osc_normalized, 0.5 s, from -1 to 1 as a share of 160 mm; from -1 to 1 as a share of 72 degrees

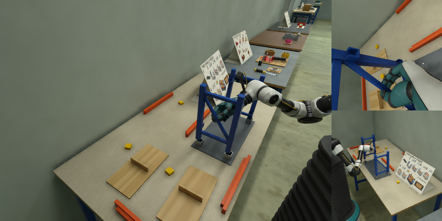R 492 -226 217, 48 86 -19, 65 -49 -59, 6, tips 14 37 124, 22 58 125, 7 58 125, -10 43 56, -22 41 51. Base. Camera 640 430 679, 9 -83 -56, -99 -11 0

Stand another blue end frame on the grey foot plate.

[-0.006, 0.005, -0.112, -0.069, 0.035, -0.006, 1.00, 0.000, 0.000, 0.000, 0.000, 0.000, 0.000, 0.000, 0.000, 0.000, 0.000, 0.000, 0.000, 0.000, 0.000, 0.000, 0.000, 0.000, 0.000]
